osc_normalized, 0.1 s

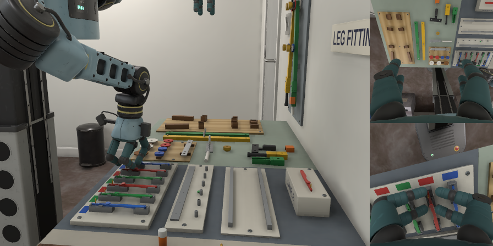R 268 -163 13, -9 2 -100, 23 97 0, 12, tips 19 -14 109, 19 14 109, -19 14 109, -19 -14 109. L 434 125 409, 0 0 -100, 0 -100 0, 112, tips 19 66 131, 19 -66 131, -19 -66 131, -19 66 131. Base. Camera 515 -957 316, -13 97 -23, 99 13 -1

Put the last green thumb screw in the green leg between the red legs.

[0.058, -0.024, 0.035, 0.001, 0.001, -0.055, 0.75, 0.000, -0.012, 0.000, 0.000, 0.011, 0.000, 0.000, 0.012, 0.001, 0.000, -0.012, 0.001, 0.000, 0.000, 0.000, 0.000, 0.000, 0.000, -1.00, 0.000, 0.000, 0.000, 0.000, 0.000, 0.000, 0.000, 0.000, 0.000, 0.000, 0.000, 0.000, 0.000, 0.000, 0.000]
